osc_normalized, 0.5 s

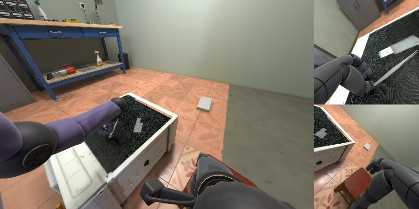R 413 16 494, 0 0 -100, 100 0 0, 83, tips 17 -11 104, 26 92 107, 7 92 107. L 481 482 344, 1 0 -100, 53 -85 1, 16, tips 17 -25 105, 26 -56 107, 7 -56 107. Camera 284 47 780, 71 43 -56, 52 -85 0

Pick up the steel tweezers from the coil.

[0.000, 0.000, 0.000, 0.000, 0.000, 0.000, -1.00, 0.000, 0.000, 0.000, 0.000, 0.000, 0.000, 0.000, 0.000, 0.000, -0.004, -0.016, -0.149, -0.010, -0.003, 0.000, 0.61, 0.000, 0.000, 0.000, 0.000, 0.000, 0.000, 0.000, 0.000, 0.000]
